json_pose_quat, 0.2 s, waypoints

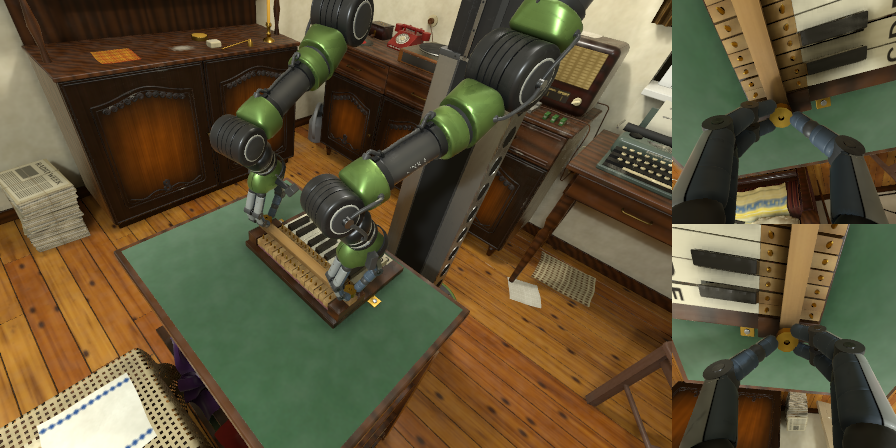R 496 -143 855, 0 -1 -100, 98 22 0, 14, tips 0 -15 144, 12 16 146, -12 17 146. L 499 129 855, 0 -1 -100, -93 36 -1, 14, tips 0 15 144, 12 -17 147, -12 -16 146. Base. Camera 869 364 1397, -58 -47 -66, -70 71 11
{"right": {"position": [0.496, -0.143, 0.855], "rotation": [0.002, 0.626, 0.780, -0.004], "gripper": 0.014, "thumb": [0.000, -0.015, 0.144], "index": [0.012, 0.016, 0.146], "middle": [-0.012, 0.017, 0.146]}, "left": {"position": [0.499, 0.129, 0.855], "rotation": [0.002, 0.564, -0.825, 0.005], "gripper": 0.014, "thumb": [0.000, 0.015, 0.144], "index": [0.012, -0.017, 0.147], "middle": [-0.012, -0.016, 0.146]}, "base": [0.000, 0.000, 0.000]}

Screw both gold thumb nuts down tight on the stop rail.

{"right": {"position": [0.496, -0.143, 0.856], "rotation": [-0.004, 0.827, 0.562, -0.004], "gripper": 0.000, "thumb": [0.000, 0.000, 0.137], "index": [0.012, 0.003, 0.141], "middle": [-0.012, 0.004, 0.142]}, "left": {"position": [0.498, 0.131, 0.856], "rotation": [0.000, 0.298, -0.954, -0.004], "gripper": 0.000, "thumb": [0.000, 0.001, 0.138], "index": [0.012, -0.002, 0.141], "middle": [-0.012, -0.002, 0.141]}}
